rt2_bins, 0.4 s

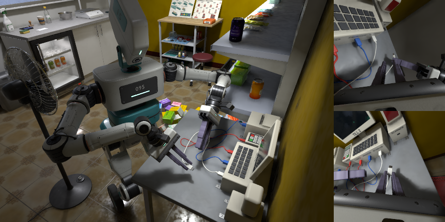R 522 -2 69, 41 51 -76, 13 -86 -50, 16. L 503 83 110, 37 -68 -63, 5 -66 75, 24. Base. Camera 973 -397 745, -69 46 -56, 56 83 -2

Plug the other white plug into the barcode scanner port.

0 173 125 125 85 118 155 255 116 173 121 179 124 138 208 128 128 128
